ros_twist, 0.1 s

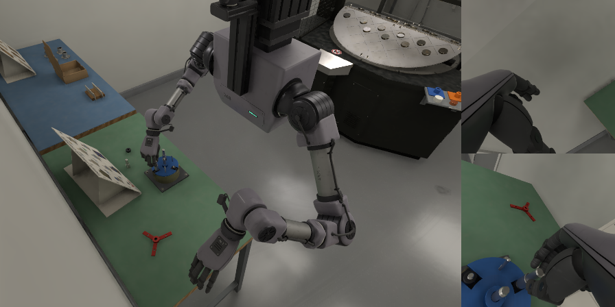R 247 -375 136, 2 1 -100, 79 62 2, 17, tips 15 31 124, 22 63 125, 5 63 125, -11 40 66, -27 38 59. L 440 269 409, 0 0 -100, -100 0 0, 96, tips 15 12 123, 26 -105 124, 5 -106 125, -16 -106 122, -40 -102 103. Base. Camera 650 517 1193, -50 -48 -72, -73 68 5

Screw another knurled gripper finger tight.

right_twist: {linear: {x: 0.003, y: -0.003, z: 0.000}, angular: {x: -0.02, y: -0.04, z: 1.86}}
right_gripper: {position: 0.018}
right_thumb: {thumb_x: 0.000, thumb_y: 0.000, thumb_z: 0.000}
right_index: {index_x: 0.000, index_y: 0.000, index_z: 0.000}
right_middle: {middle_x: 0.000, middle_y: 0.000, middle_z: 0.000}
right_ring: {ring_x: 0.000, ring_y: 0.000, ring_z: 0.000}
right_little: {little_x: 0.000, little_y: 0.000, little_z: 0.000}
left_twist: {linear: {x: 0.000, y: 0.000, z: 0.000}, angular: {x: 0.00, y: 0.00, z: 0.00}}
left_gripper: {position: 0.096}
left_thumb: {thumb_x: 0.000, thumb_y: 0.000, thumb_z: 0.000}
left_index: {index_x: 0.000, index_y: 0.000, index_z: 0.000}
left_middle: {middle_x: 0.000, middle_y: 0.000, middle_z: 0.000}
left_ring: {ring_x: 0.000, ring_y: 0.000, ring_z: 0.000}
left_little: {little_x: 0.000, little_y: 0.000, little_z: 0.000}
cmd_vel: {linear: {x: 0.000, y: 0.000}, angular: {z: 0.00}}
